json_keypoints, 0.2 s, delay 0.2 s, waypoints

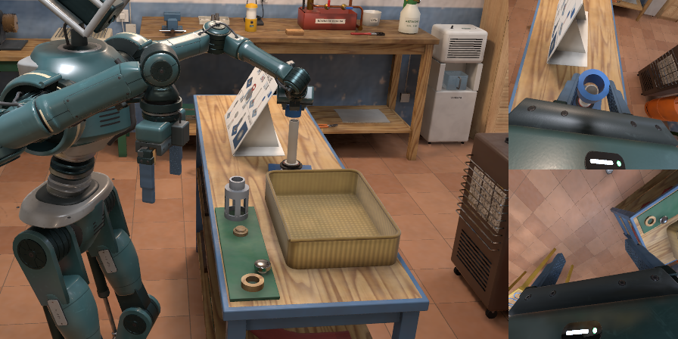R 411 -405 417, 0 0 -100, 0 100 0, 110. L 448 572 253, -17 76 -63, 97 22 0, 48. Base. Camera 814 -1334 899, -23 88 -41, 96 27 4
{"right": {"points": [411.0, -405.3, 537.3, 411.0, -470.3, 417.3, 411.0, -340.3, 417.3]}, "left": {"points": [468.2, 481.0, 328.8, 480.8, 579.3, 253.0, 414.3, 564.0, 252.8]}, "base": [0.0, 0.0, 0.000]}

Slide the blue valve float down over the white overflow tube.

{"right": {"points": [411.0, -405.3, 537.8, 411.1, -470.3, 417.8, 411.1, -340.3, 417.9]}, "left": {"points": [472.6, 486.3, 316.4, 481.5, 583.8, 240.6, 422.6, 570.2, 240.4]}, "base": [-0.6, 0.3, 0.000]}
